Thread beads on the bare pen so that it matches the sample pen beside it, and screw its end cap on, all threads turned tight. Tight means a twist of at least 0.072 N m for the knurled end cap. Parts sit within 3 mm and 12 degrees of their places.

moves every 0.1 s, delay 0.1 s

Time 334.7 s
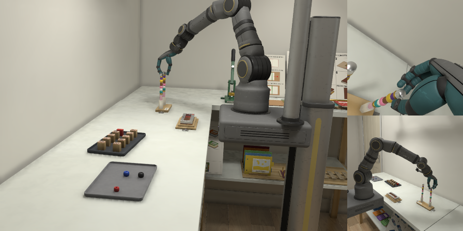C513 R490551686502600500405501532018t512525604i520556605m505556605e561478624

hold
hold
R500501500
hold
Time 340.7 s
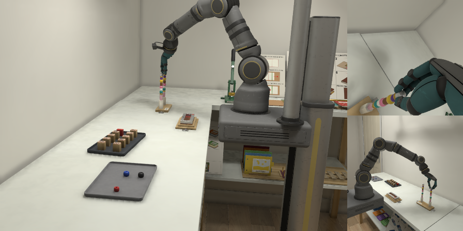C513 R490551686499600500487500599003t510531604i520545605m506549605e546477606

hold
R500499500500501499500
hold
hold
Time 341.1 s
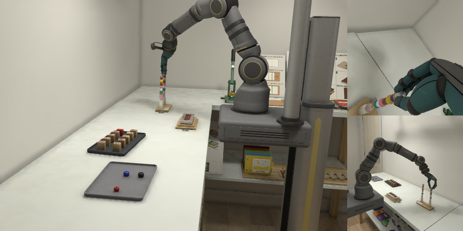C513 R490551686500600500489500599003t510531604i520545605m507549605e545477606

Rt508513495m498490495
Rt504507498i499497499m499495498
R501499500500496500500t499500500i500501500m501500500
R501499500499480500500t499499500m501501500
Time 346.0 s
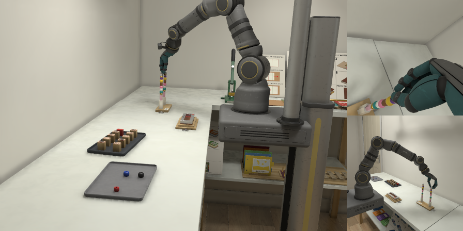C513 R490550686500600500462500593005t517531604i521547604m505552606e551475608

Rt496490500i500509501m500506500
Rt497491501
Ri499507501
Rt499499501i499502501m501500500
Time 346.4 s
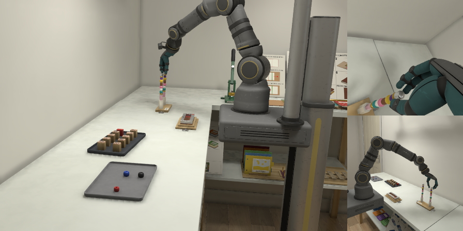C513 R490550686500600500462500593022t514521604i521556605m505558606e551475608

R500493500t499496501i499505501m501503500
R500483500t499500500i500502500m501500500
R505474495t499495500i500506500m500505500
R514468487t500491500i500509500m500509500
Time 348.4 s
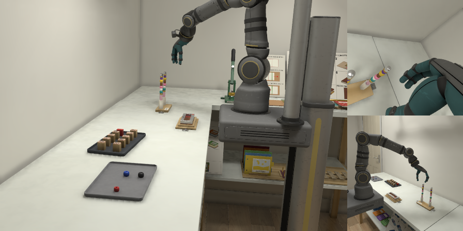C513 R505537674500600500462500593044t513511605i520568605m506568606e571469597

hold
hold
hold
hold
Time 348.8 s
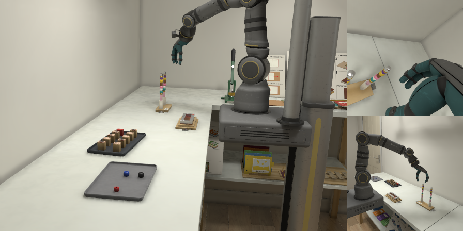C513 R505537674500600500462500593044t513511605i520568605m506568606e571469597

hold
hold
hold
hold
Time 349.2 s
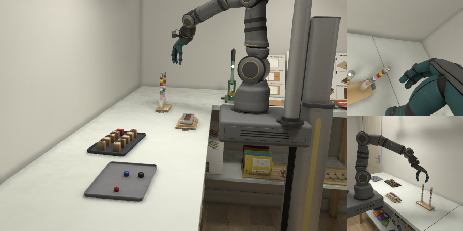C513 R505537674500600500462500593044t513511605i520568605m506568606e571469597

done
